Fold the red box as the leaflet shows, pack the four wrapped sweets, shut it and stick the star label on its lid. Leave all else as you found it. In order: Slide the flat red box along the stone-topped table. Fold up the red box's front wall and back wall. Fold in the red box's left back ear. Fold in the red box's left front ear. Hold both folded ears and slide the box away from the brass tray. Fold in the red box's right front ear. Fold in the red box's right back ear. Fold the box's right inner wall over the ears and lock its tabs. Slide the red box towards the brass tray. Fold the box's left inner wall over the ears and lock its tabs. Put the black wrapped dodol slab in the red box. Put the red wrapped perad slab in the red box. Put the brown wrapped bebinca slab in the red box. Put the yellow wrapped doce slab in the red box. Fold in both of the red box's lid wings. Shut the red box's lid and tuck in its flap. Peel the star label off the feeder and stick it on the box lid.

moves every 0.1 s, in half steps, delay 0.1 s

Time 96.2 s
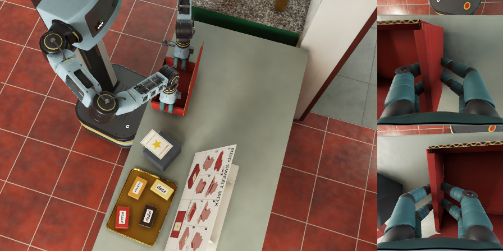C569 R484910425495598482527519594003t519487630i519506630m481507630r481488631e431828389 L497915479494597476525525594003t518506628i519487628m481487628r481507626e495850568

hold
hold
L497498497508500497500t500491496i500513495m500513495r500488494
L499498496518500496500t500499500i500500499m500500499r500499500
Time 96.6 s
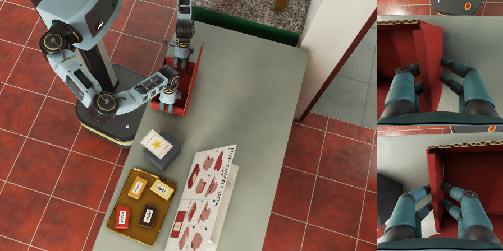C569 R484910425495598482527519594003t519487630i519506630m481507630r481488631e431828389 L497915479493597476525525594004t518506628i519487628m481487628r481507626e495850568

L498498494525500493500t500502500i500498500m500498500r500502500
L498498494527500492500t500504500i500496500m500496500r500504500
L496496495527500492500t500514501i500488501m500489501r500512501
Ri500472484m500471482 L497494497527500492500t500518502i500487502m500487502r500516503
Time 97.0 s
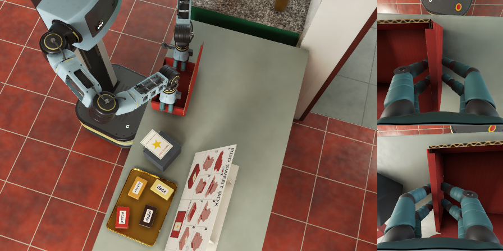C569 R484910425495598482527519594003t519487630i519506630m481507630r481488631e431828389 L497916479497599489526511596011t518510628i519483628m481484628r481511627e497851562

L497490499519500495500i500492502m500492502r500515503
L497484499t500507502m500496502r500509503
L498452501504500499500t500502501i500499501m500499501
L499422503i500499501
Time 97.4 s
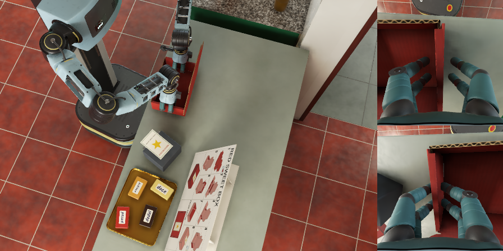C569 R484910425495598482527519594003t519487630i519507631m481507630r481488631e431828390 L497914478499600500526500597037t518527631i519474630m481474631r481525631e498851555

L500406513t500495499i500506499m500507499r500493499
L504412522t500498500i500502500m500501500r500499500
L503440520t500495499i500507499m500507499r500493499
Lt500501501i500499501m500498501r500502501
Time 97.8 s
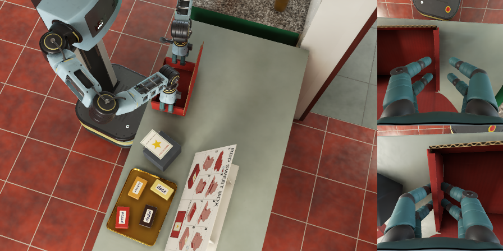C569 R484910425495598482527519595003t519487630i519507631m481507630r481488631e431828389 L497901480500600500526500597032t518524631i519476630m481477631r481523631e500847557

hold
hold
Lt500501500m500498500r500502500
hold
L498504507
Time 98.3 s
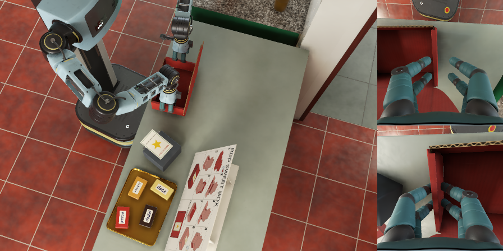C569 R484910425495598482527519595003t519487630i519507631m481507630r481488631e431828389 L498897481500600500526500597033t518525631i519475631m481475631r481524631e501846558

L500512513500498500500
L502520516
L500526511
L498528507
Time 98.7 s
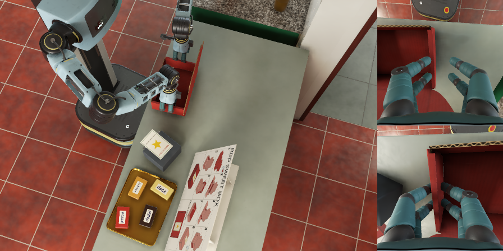C569 R484910425495598482527519595003t519487630i519507631m481507630r481488631e431828389 L498899483499600500525500597033t518525631i519475631m481475631r481525631e501846559

L498524501
L498518501
L499520503
hold
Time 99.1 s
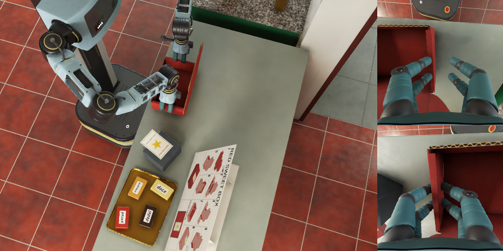C569 R484910425495598482527519594003t519487630i519507631m481507630r481488631e431828390 L498902483500600499525501597032t518525631i519477630m481476630r481525631e500847560

L499518504i500497501
hold
Lm500498502
Li500497502
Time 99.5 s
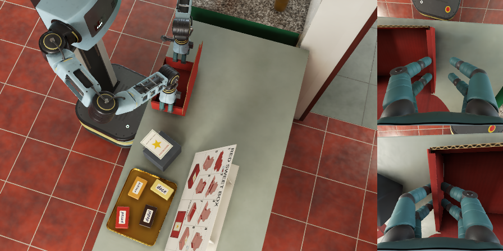C569 R484910425495598482527519594003t519487630i519507631m481507630r481488631e432828390 L498903483499600498525502597032t518525631i519476630m481475630r481525631e500847560

hold
R499500498500500500500t500517492i500478489m500477488r500532478 L499510504i500497502
R494498496508498497500t500506498i500492497m500492497r500512495 L498496505i500501501m500503500
R488498491518496496500t500499500i500501500m500501500r500499500 L498480505i500503500
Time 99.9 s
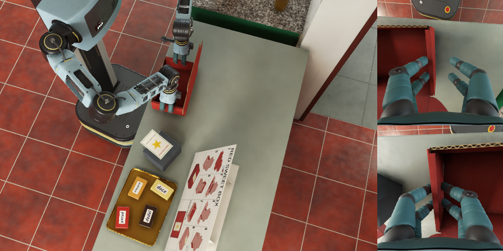C569 R484910425495598483527518595004t519487630i519507631m481508630r481488631e431828390 L498904483499600499525501597039t518525631i519470632m481471632r481525631e499848560

R486498490523496494500t500497500i500503500m500503500r500497500 L497470503i500505500m500506499
R490498491523498494500t500495500i500504500m500504500r500495500 L498464505500498500500i500507499m500508498
R494496494519498493500t500486501i500518499m500517500r500485500 L499466520498488507500i500508499m500509498e504482522
R497496497513500495500t500489501i500519498m500518499r500487500 L503470537494474513500i500509499m500510498e498478547
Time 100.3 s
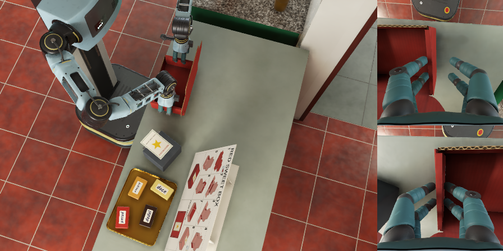C569 R483910424499600495526505597015t519483630i519515632m481515632r481485631e426828385 L498900483499600499525501597039t518525631i519470633m481470633r481525631e500846560

R497492497508500497500i500517497m500516498 L507476550490466519500i500509498m500510497
R497484499506500498500i500509497m500509498 L509480554488462521500t500499500i500506498m500507498r500499500
R496460495508500499500t500499500i500501498m500501498 L513488553489460523500t500495498i500509497m500511497r500493498
R494434489514500497500i500494499m500494499 L518494551489460523500t500490497i500515495m500519495r500485496
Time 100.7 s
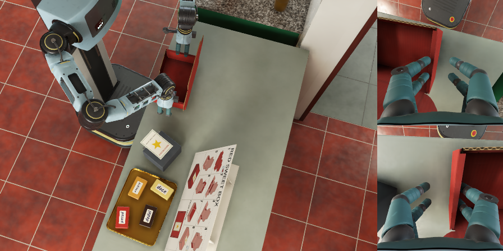C569 R483908424500600501526499597047t519474631i519537630m481537630r481473631e423828383 L499896491489599493506508600032t518525631i519476631m481473631r481525631e499843569

R478416474512502498500i500492501m500492501 L520504544489460523500t500486495i500520493m500521493r500479492
R460416453506506498500t500491500i500501502m500501501r500491500e436456464 L525510540489460523500t500503501i500496501m500498501r500504501
R446438426500508500500t500479500i500514502m500514501r500480500 L528516537488460521500i500490503r500510503
R443462406498510501500t500472500i500524501m500525501r500472500 L533520533488462521500m500488504
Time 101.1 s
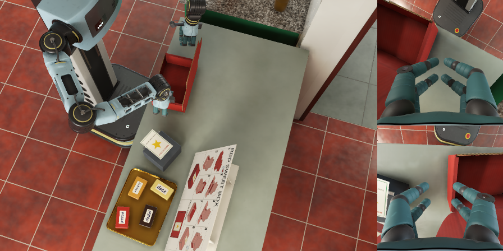C569 R479895419502600506527494596047t519469631i519533631m481533631r481470631e415823378 L503897498479596482480514597013t518517629i519487628m481487628r481513628e495840580

R442486391499510503500i500521500m500521500 L536520523488462521500
R440498381499510503500 L538520516488462521500
R439504377497508503500 L539518507488460521500
R439504377496508501500 L539518501488460521500
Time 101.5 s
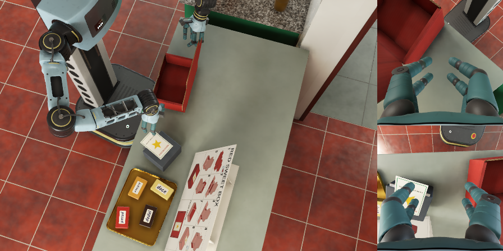C569 R469892400502600506533494594094t519445631i519555631m481555631r481445631e399820373 L509900502472591470457516589029t518523631i519478631m481478631r481523631e491839586

R439504377496508501500 L540518494488462521500
R439504377496510501500 L542516491488462521500
R441506377496510501500 L541516490488462521500
R441506377496510501500e450490503 L543516489488460521500
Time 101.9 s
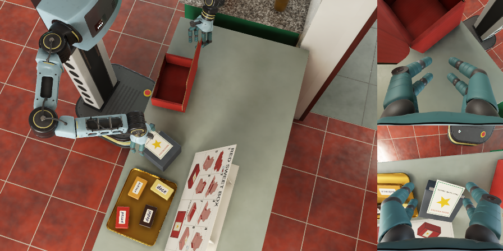C569 R459893379502600504537495593096t519444631i519556631m481556631r481444631e385819372 L516903500468585458436514576030t518523631i519477631m481477631r481523631e491841586

R441504377496510501500e461488503 L542516487488460521500
R442504379496510501500 L540518488488460521500
R441504377496510501500 L541516490488462521500
R440506379496510501500 L542516487487462522500
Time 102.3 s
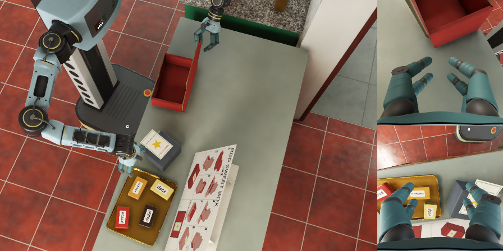C569 R450894360501600503542497591096t519444631i519556631m481556631r481444631e377817373 L522905498469578446421510560030t518523631i519477631m481477631r481523631e490844584

R439504377496510501500 L543516489488460521500
R442504379496508501500 L538516488488462519500
R442504379496508501500 L527510492492474513500
R444504386496508501500
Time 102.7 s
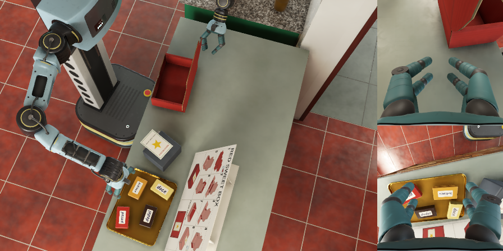C569 R439895336501600502548498588096t519444631i519556631m481556631r481444631e375818373 L531908495473569433408501538030t518523631i519477631m481477631r481523631e490847581

R461502421496506501500 L504502501
R479500459496504501500
hold
hold
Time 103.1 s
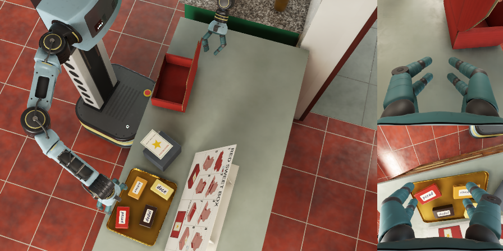C569 R433896323500600501550499586096t519444631i519556631m481556631r481444631e378819373 L532909495474568432406500535030t518523631i519477631m481477631r481523631e490849580

hold
hold
hold
R501498504
hold
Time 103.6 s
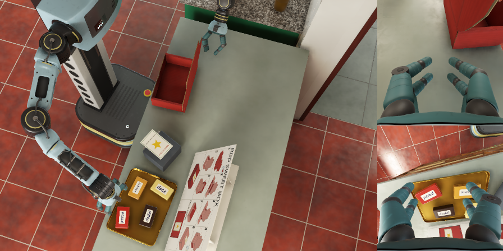C569 R433896323500600500551500586096t519444631i519556631m481556631r481444631e378819373 L532909495474568432406500535030t518523631i519477631m481477631r481523631e490849580

hold
hold
hold
R499498503 B500496504
B501486517
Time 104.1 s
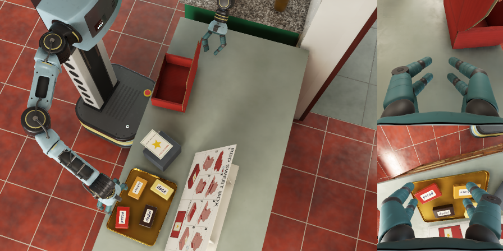C569 R433896323500600500551500586096t519444631i519556631m481556631r481444631e379819373 L532909495474568432406500535030t518523631i519477631m481477631r481523631e490849580

B502471533
B503459547
B503452554
B504453554
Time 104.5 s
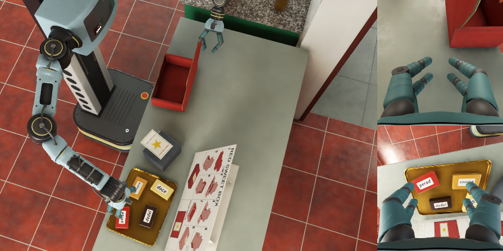C569 R442895320500600500545500589096t519444631i519556631m481556631r481444631e386819362 L529909497479568430404500529030t518523631i519477631m481477631r481523631e479849578

B503459547
B502470535
B501485518
hold
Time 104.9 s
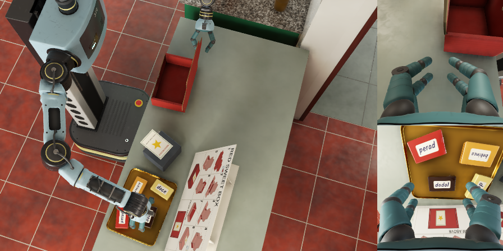C569 R464896308500600501530499596096t519444631i519556631m481556631r481444631e399819344 L521909497490569428401500513030t518523631i519477631m481477631r481523631e461849571

hold
hold
hold
hold
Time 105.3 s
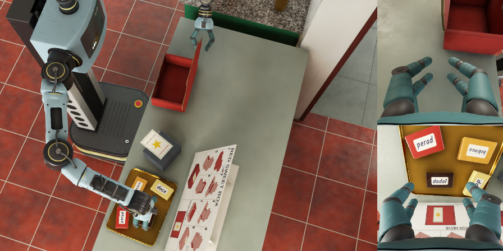C569 R465895309500600500529500596096t519444631i519556631m481556631r481444631e400819344 L521909499491568427401500512030t518523631i519477631m481477631r481523631e460848571

L498498498
hold
hold
hold
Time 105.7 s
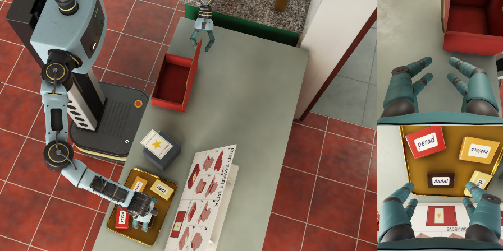C569 R465896308500600500529500596096t519444631i519556631m481556631r481444631e400819344 L521909498491568428401500512030t518523631i519477631m481477631r481523631e460848571

hold
hold
R498536502
R498572502
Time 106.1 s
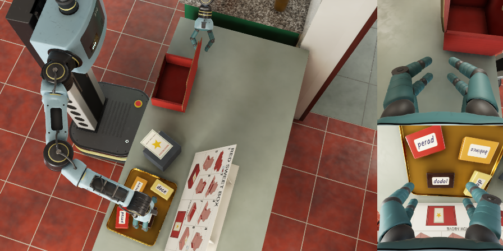C569 R465896308500600500529500596096t519444631i519556631m481556631r481444631e400819344 L521909498491568427401500512030t518523631i519477631m481477631r481523631e460848571

R500596504
R500596504
R498580504
R496560502
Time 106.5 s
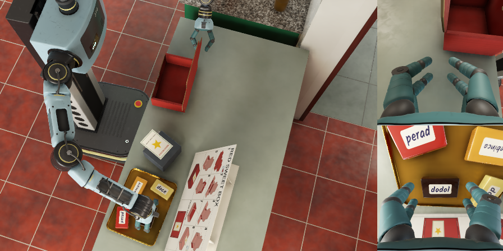C569 R465911309500600501529499596096t519444631i519556631m481556631r481444631e405824345 L521909498491568427401500512030t518523631i519477631m481477631r481523631e460848571

R498534502
hold
R498502502
Rt500504500i500495500m500495500r500505500
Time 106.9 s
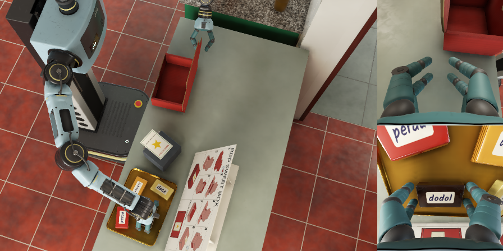C569 R465917309500600500529500596096t519444631i519556631m481556631r481444631e408827346 L520909498491568427401500512030t518523631i519477631m481477631r481523631e460848571

hold
Rt500504500i500495500m500495500r500505500
R498498502500502500500t500504500i500495500m500495500r500505500
Rt500504500i500495500m500495500r500505500
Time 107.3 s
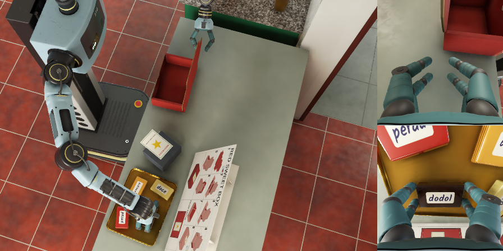C569 R465917309500600500529500596087t519448631i519551631m481551631r481449631e408827346 L521909498491568427401500512030t518523631i519477631m481477631r481523631e460848571

Rt500504500i500495500m500495500r500505500
Rt500501500i500499500m500499500r500501500
Rt500503501i500494501m500494501r500506501
Rt500505501i500490501m500490501r500510501
hold
Rt500505500
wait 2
R498476500
R498448502
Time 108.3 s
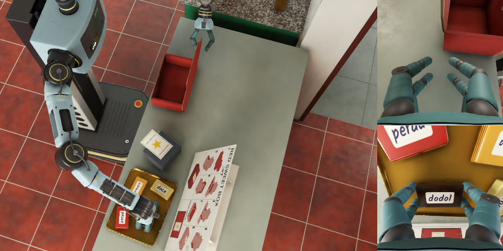C569 R465917309500600500530500595081t519451631i519548631m481548631r481451631e408827346 L521909498491568427401500512030t518523631i519477631m481477631r481523631e460848571

R500414502
R499390506
R500384514500498500500
R501392528
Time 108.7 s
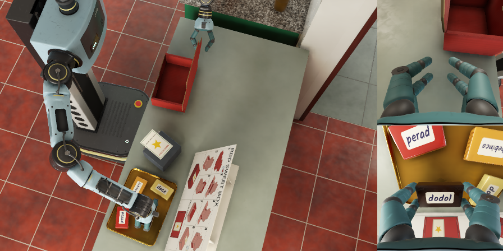C569 R465908309500600500530500595081t519451631i519548631m481548631r481451631e403822344 L521909498491568427401500512030t518523631i519477631m481477631r481523631e460848571

R506414552
R508438578
R509464606
R512482625
